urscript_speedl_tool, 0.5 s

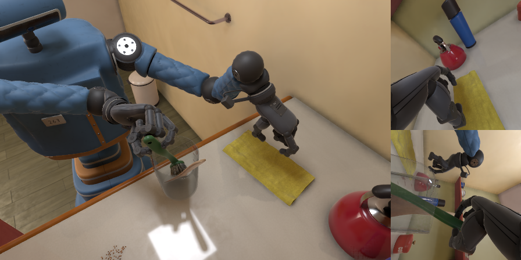R -100 402 312, 32 22 -92, 87 -45 19, 9, tips 17 29 107, 25 63 109, 6 45 63, -14 43 56. L 178 516 405, 2 100 -1, -78 2 62, 28, tips 17 -16 107, 27 -77 109, 6 -44 75, -13 -40 66. Camera 602, -4 74 67, 100 5 0

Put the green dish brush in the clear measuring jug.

speedl(in_tool([0.000, 0.000, 0.000, 0.00, 0.00, 0.00]), a=5) # right
rq_move(197) # right
set_thumb([0.000, -0.026, 0.004]) # right
set_index([0.003, 0.029, 0.001]) # right
set_middle([0.000, -0.001, 0.008]) # right
set_ring([0.000, -0.002, 0.007]) # right
speedl(in_tool([0.000, 0.000, 0.000, 0.00, 0.00, 0.00]), a=5) # left
rq_move(181) # left
set_thumb([0.000, 0.000, 0.000]) # left
set_index([0.000, 0.000, 0.000]) # left
set_middle([0.000, 0.000, 0.000]) # left
set_ring([0.000, 0.000, 0.000]) # left
